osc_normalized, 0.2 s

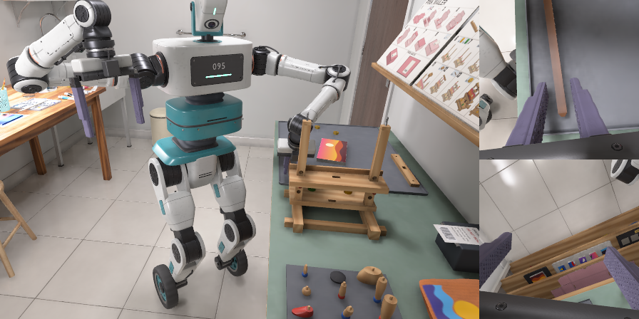R 314 -394 1079, 14 3 -99, -26 97 0, 128. L 316 223 786, -38 28 -88, 59 81 0, 32. Base. Camera 1146 -577 1379, -75 50 -44, 55 84 3

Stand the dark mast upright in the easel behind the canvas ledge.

[0.000, 0.000, 0.000, 0.000, 0.000, 0.000, -1.00, -0.002, 0.000, -0.052, 0.000, 0.000, 0.000, 0.51, 0.000, 0.000, 0.000]
